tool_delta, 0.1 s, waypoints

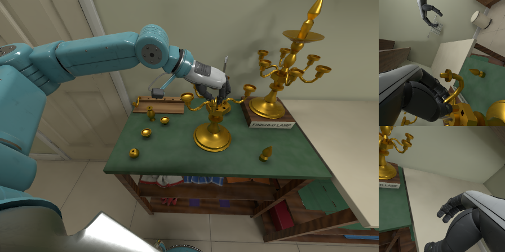R 452 195 101, -9 99 10, 76 0 65, 52, tips 15 13 124, 24 80 125, 6 80 125. L 81 252 357, 32 89 33, -94 25 23, 2, tips 15 -38 124, 23 -54 126, 6 -56 125. Base. Camera 490, 0 72 69, 100 0 0

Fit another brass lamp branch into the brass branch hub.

R501500500500500500499t500500500i500499500m500500500 L494502509508501495498t502487496i499507497m501505498 B499500500
